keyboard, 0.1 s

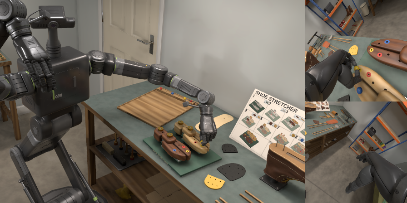R -316 444 929, 0 100 0, 74 0 -68, 96, tips 15 -12 123, 21 106 124, 4 106 125, -13 107 122, -28 104 102. L 294 930 1330, 0 100 0, -7 0 100, 5, tips 18 -32 107, 18 -60 108, 6 -44 65, -10 -42 58, -22 -41 52. Base. Camera 1022, 3 47 88, 100 -6 0

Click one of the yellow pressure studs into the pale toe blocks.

L> f2 x5
